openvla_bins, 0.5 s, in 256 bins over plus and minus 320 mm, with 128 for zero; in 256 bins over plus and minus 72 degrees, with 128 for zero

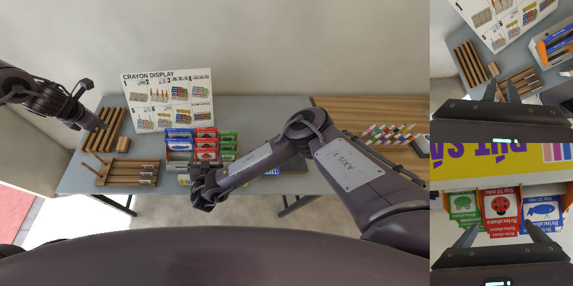R -36 53 721, 0 -60 80, -100 0 -1, 103. L -397 -66 615, 0 17 99, 82 56 -10, 22. Base. Head 0 57. Camera 773, 0 -54 -84

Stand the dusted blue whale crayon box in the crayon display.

150 120 120 117 118 150 135 128 128 128 128 128 128 51 128 128 128 128 128
